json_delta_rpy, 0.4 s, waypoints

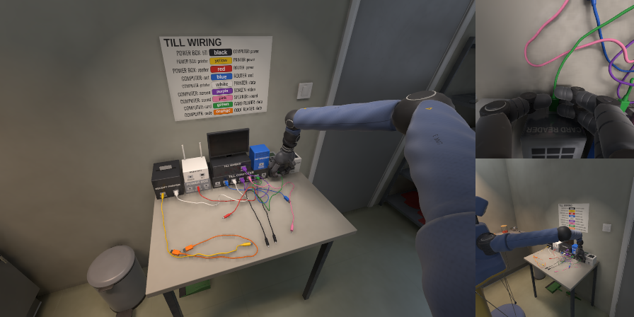R 910 -515 836, 14 6 -99, 0 100 6, 6, tips 0 -17 159, 15 8 162, -15 15 161. Base. Head -17 32. Camera 140 -34 1500, 81 -24 -54, -29 -96 0

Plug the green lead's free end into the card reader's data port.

{"arm": {"position": {"x": -0.5, "y": 0.1, "z": 0.1}, "rotation": {"roll": 0.0, "pitch": -0.3, "yaw": 0.0}, "grip": 0.13, "thumb": {"thumb_x": 0.0, "thumb_y": -6.1, "thumb_z": -0.2}, "index": {"index_x": 0.0, "index_y": 13.2, "index_z": -2.4}, "middle": {"middle_x": 0.0, "middle_y": 7.0, "middle_z": -0.2}}, "base": {"forward": 0.3, "left": 0.0, "turn_left": 0.0}}
